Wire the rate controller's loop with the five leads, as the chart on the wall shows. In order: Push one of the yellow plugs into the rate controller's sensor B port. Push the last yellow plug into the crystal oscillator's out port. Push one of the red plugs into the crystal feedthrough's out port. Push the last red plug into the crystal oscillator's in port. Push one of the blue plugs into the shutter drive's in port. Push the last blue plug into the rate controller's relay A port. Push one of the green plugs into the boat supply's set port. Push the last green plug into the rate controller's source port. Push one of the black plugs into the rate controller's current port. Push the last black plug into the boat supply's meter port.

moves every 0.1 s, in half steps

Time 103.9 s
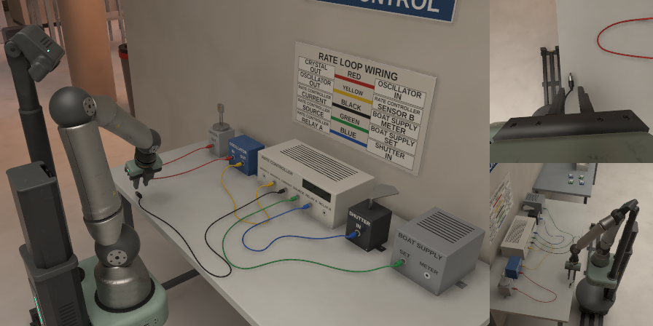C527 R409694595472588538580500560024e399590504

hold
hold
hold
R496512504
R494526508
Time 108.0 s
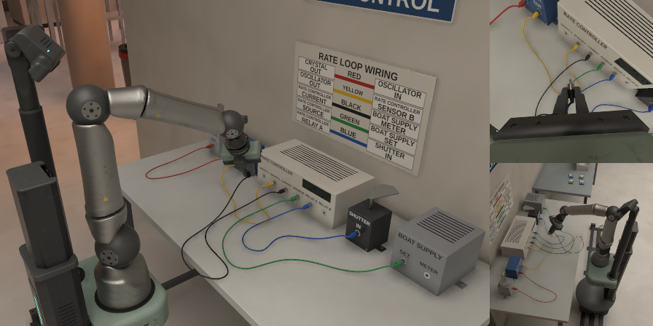C527 R502666563523588542597483482013e409589505

R589514428500522496500
R585518424500520496500
R583520420498520494500
R581522421498520494500
R579524421498518496500
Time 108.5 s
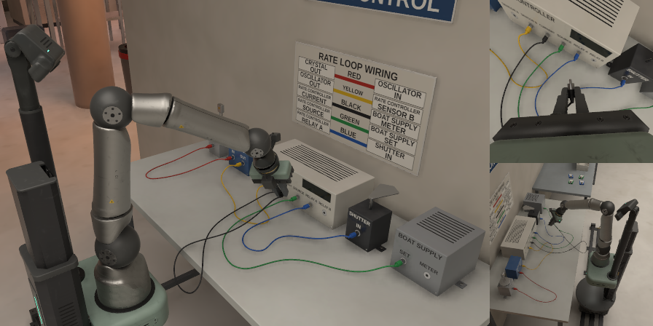C527 R528672540535587535590479462013e423589501

R579524421498518496500
R579526421498520496500
R579524421498520496500
R581524421498518496500
R581524421498518496500e563520467
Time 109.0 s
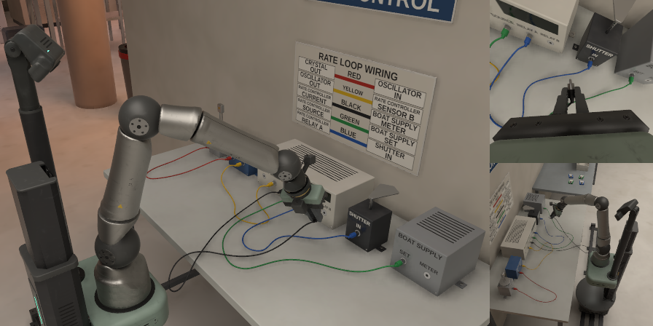C527 R551679518543586527581476447013e441592494

R579524419498518496500
R579524419498518496500
R579524421498518496500
R579524421496520496500
R579524421496520496500
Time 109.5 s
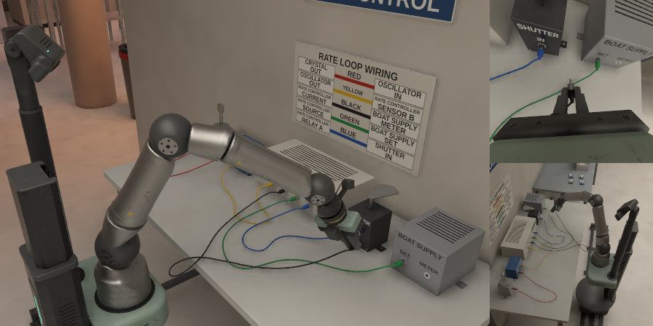C527 R571685497549585518571473435013e458600487

R579524421498518496500
R581526421498518496500
R581526429496518496500
R580528445496514496500
R574528461498510496500
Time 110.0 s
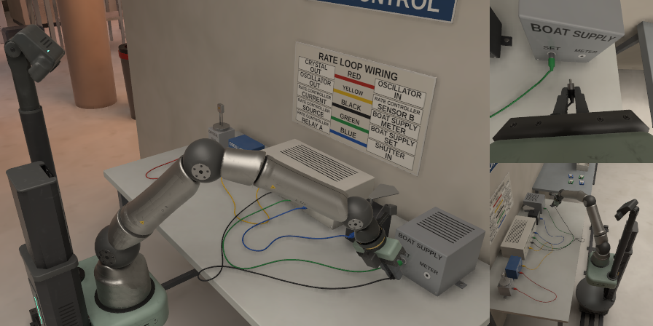C527 R595693476553584506558469425013e477613482

R561526479500506498500
R544520494
R526512501
R512506501
R504500502
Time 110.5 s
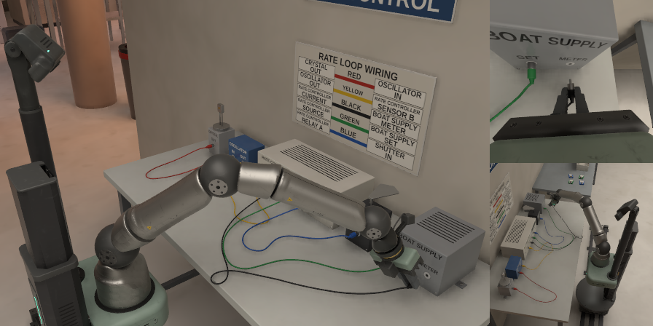C527 R604697474554584506557469424013e486623482

R502500502
hold
hold
R504498504500502500500
R510498508498502500500
R516498509
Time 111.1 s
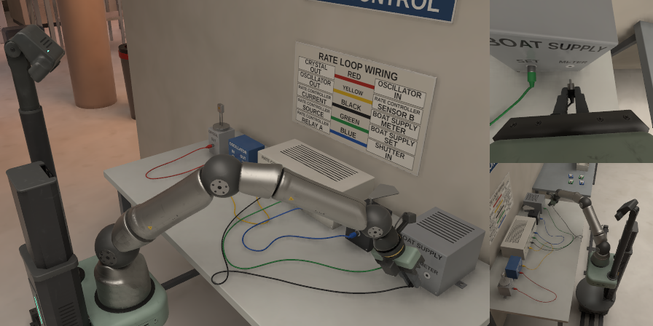C527 R605697475554584505556468424013e487624483

R518498509498502502500
R518500511
R517502513
R514500509
R512500509
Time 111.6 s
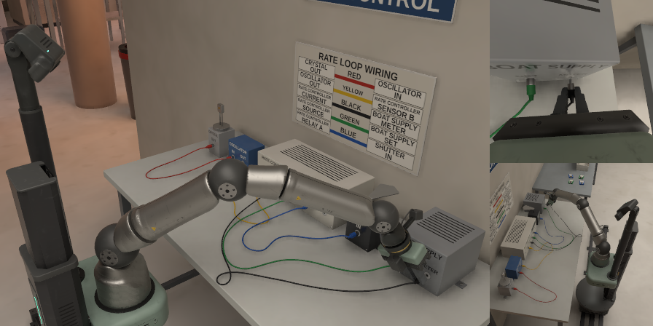C527 R609697478553585504556468423013e491628486

R512500509
R512498511
R517498513
R519500515
R521500515
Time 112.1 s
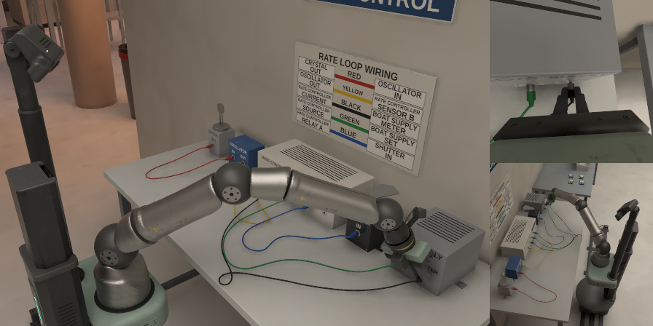C527 R612697480552586503556469423013e493631487

R521500515
hold
hold
R510498508
R504498504502500494500
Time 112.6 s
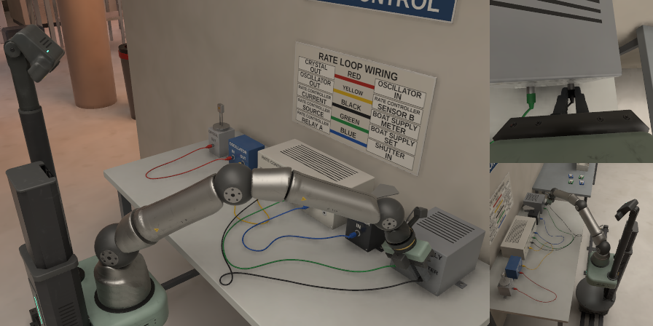C527 R612697480552586503556469423013e493631487

R500498502
R496498498
hold
hold
hold
R500500500500500500500
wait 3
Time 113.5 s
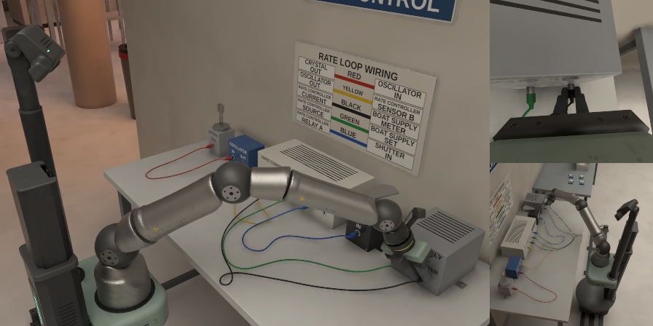C527 R612697480554584503555468423013e492630487

R500500500500500500537
hold
hold
hold
R496494498
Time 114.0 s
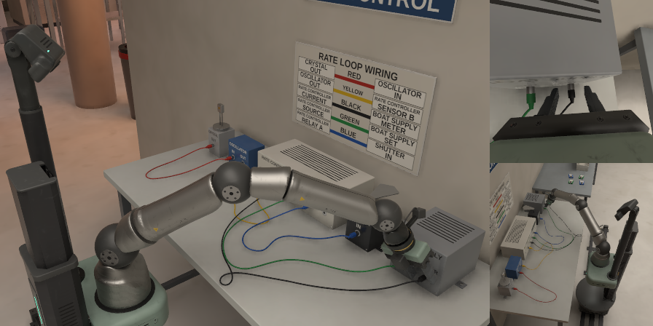C527 R612697480554584503555468423050e492630487

R484480497
R472460493
R459440488
R447426482
R441418472
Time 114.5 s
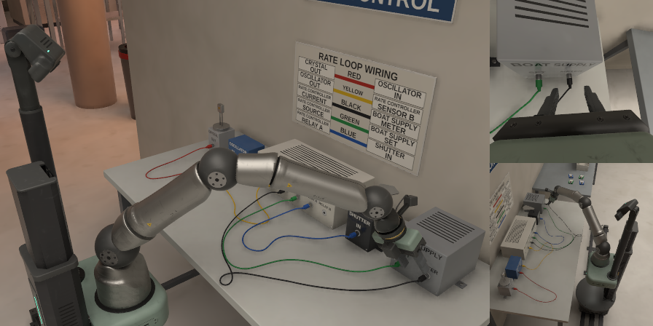C527 R603684477554584503555467423050e483619486

R440422464
R450436464
R463454474
R475470481
R486484491
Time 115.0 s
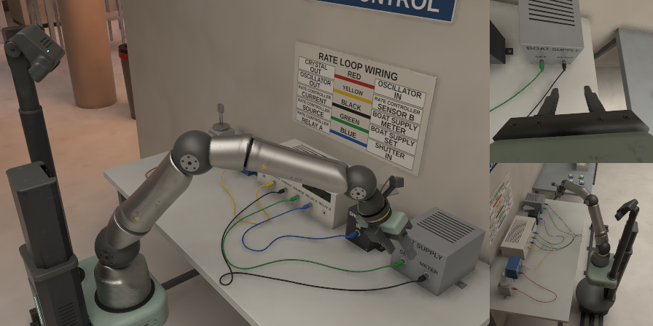C527 R591668469554584503555468423050e471608483

R494494494
R498498498
hold
hold
hold
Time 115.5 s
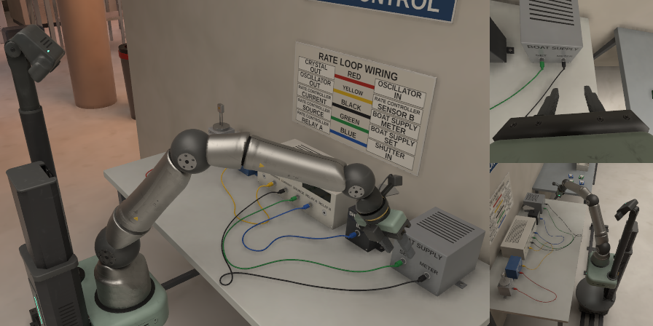C527 R590667469554584503555468423050e470608483

hold
hold
hold
hold
hold
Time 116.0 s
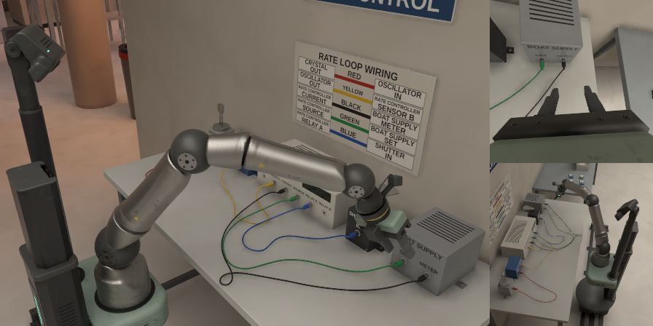C527 R590667469554584503555468423050e470608483

done
